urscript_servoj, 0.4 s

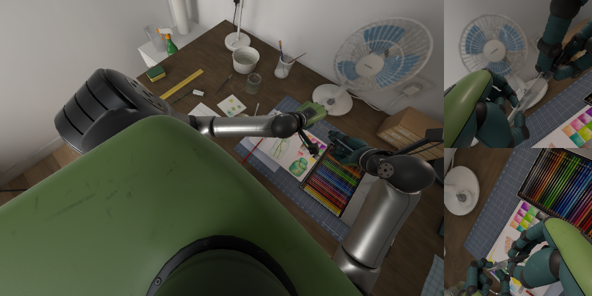R joints 23 17 -27 119 30 -91 127, 518 -33 225, 29 86 -42, 41 -51 -76, 6, tips 16 36 124, 24 56 125, 6 57 125, -10 40 65, -21 39 59. L joints 19 20 -44 116 -16 -62 50, 550 44 177, 49 -12 -86, -86 9 -51, 3, tips 18 -34 106, 19 -58 108, 6 -45 62, -10 -43 56, -22 -42 51. Camera 87 43 675, 23 28 -93, 76 -65 0
servoj([0.3953, 0.2887, -0.4630, 2.0753, 0.5241, -1.5879, 2.2167]) # right
rq_move(240) # right
set_thumb([0.016, 0.036, 0.124]) # right
set_index([0.024, 0.056, 0.125]) # right
set_middle([0.006, 0.057, 0.125]) # right
set_ring([-0.010, 0.040, 0.065]) # right
set_little([-0.021, 0.039, 0.059]) # right
servoj([0.3266, 0.3575, -0.7645, 2.0186, -0.2793, -1.0801, 0.8679]) # left
rq_move(247) # left
set_thumb([0.018, -0.034, 0.106]) # left
set_index([0.019, -0.058, 0.108]) # left
set_middle([0.006, -0.045, 0.062]) # left
set_ring([-0.010, -0.043, 0.056]) # left
set_little([-0.022, -0.042, 0.051]) # left

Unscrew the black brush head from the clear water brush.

servoj([0.2513, 0.5336, -0.6137, 2.1263, 0.2588, -0.8471, 1.7650]) # right
rq_move(255) # right
set_thumb([0.017, 0.051, 0.118]) # right
set_index([0.022, 0.048, 0.122]) # right
set_middle([0.005, 0.049, 0.121]) # right
set_ring([-0.010, 0.040, 0.061]) # right
set_little([-0.020, 0.039, 0.054]) # right
rq_move(255) # left
set_thumb([0.019, -0.045, 0.101]) # left
set_index([0.020, -0.048, 0.103]) # left
